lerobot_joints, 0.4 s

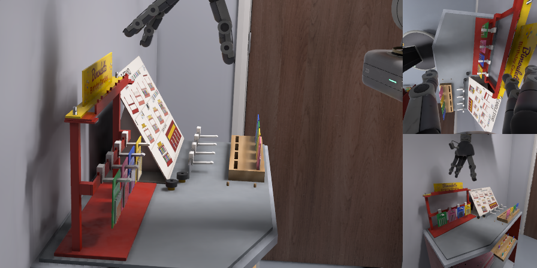R joints -7 14 -6 109 -16 57 1, 580 4 400, 14 -3 -99, 96 -24 15, 151, tips 0 -87 179, 30 119 162, 0 88 180, -30 119 162. Torso joints 922. Base. Camera 775 1270 564, -17 -95 -27, -99 17 4
{"j1.pos": -7.1, "j2.pos": 13.7, "j3.pos": -6.2, "j4.pos": 109.5, "j5.pos": -16.0, "j6.pos": 56.8, "j7.pos": 0.6, "grip.pos": 99, "thumb_x.pos": 0.0, "thumb_y.pos": -87.0, "thumb_z.pos": 178.6, "index_x.pos": 30.3, "index_y.pos": 119.4, "index_z.pos": 161.6, "middle_x.pos": 0.0, "middle_y.pos": 87.6, "middle_z.pos": 179.6, "ring_x.pos": -30.3, "ring_y.pos": 118.8, "ring_z.pos": 162.0, "t1.pos": 922.4, "forward.pos": 0.0, "left.pos": 0.0, "turn_left.pos": 0.0}

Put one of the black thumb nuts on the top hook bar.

{"j1.pos": -7.0, "j2.pos": 14.0, "j3.pos": -6.6, "j4.pos": 109.8, "j5.pos": -15.4, "j6.pos": 56.3, "j7.pos": 2.6, "grip.pos": 94, "thumb_x.pos": 0.0, "thumb_y.pos": -81.1, "thumb_z.pos": 175.7, "index_x.pos": 30.3, "index_y.pos": 124.4, "index_z.pos": 156.8, "middle_x.pos": 0.0, "middle_y.pos": 78.7, "middle_z.pos": 177.6, "ring_x.pos": -30.3, "ring_y.pos": 124.8, "ring_z.pos": 157.1, "t1.pos": 922.4, "forward.pos": 0.0, "left.pos": 0.0, "turn_left.pos": 0.0}
